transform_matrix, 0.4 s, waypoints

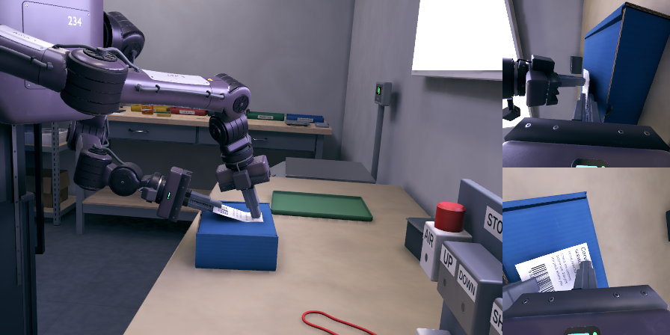R 454 260 90, 22 29 -93, 89 33 31, 0. L 372 221 95, 83 50 -26, -22 -13 -97, 3. Base. Camera 946 -698 408, -46 87 -20, 88 48 6
right matrix: -0.394 0.892 0.219 0.454 0.900 0.327 0.288 0.260 0.186 0.311 -0.932 0.090; gripper: 0.000
left matrix: 0.513 -0.224 0.828 0.372 -0.858 -0.134 0.496 0.221 0.000 -0.965 -0.261 0.095; gripper: 0.003
base: 0.000 0.000 0.000

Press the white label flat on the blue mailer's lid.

right matrix: -0.394 0.893 0.217 0.455 0.900 0.326 0.289 0.260 0.187 0.309 -0.932 0.086
left matrix: 0.521 -0.225 0.823 0.371 -0.854 -0.140 0.502 0.220 0.002 -0.964 -0.265 0.095; gripper: 0.015
